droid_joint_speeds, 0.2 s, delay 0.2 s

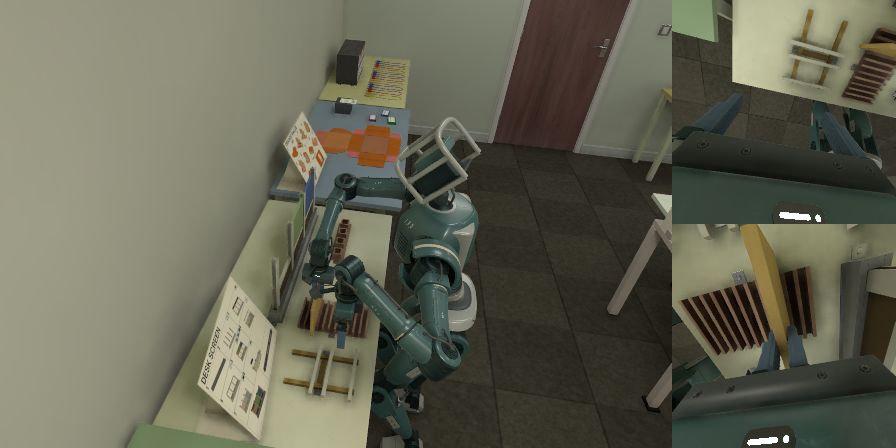R joints 88 1 -106 86 -90 74 -5, 404 71 123, 0 0 -100, 100 0 0, 12. L joints 107 98 -77 125 106 -115 30, 269 420 353, 0 0 -100, 0 -100 0, 110. Torso joints 374. Base. Camera 198 1313 1342, 10 -81 -58, -99 -16 5

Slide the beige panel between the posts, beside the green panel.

[0.09, 0.04, 0.07, 0.08, 0.07, 0.08, 0.02, 1.00, 0.00, 0.00, 0.00, 0.01, 0.00, 0.00, 0.00, 0.00, 0.000, 0.000, 0.000, 0.00]
